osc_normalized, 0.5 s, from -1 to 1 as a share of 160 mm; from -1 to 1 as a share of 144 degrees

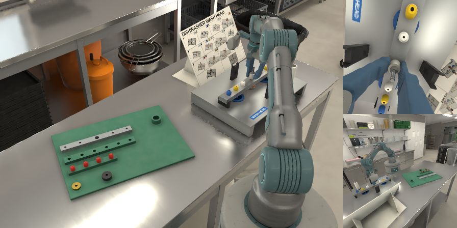R 673 -356 135, 1 1 -100, 94 34 1, 25. Base. Camera -420 552 1041, 70 -32 -64, -42 -91 1

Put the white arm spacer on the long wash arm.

[-0.003, 0.000, -0.047, 0.000, 0.000, 0.000, 0.14, 0.000, 0.000, 0.000]
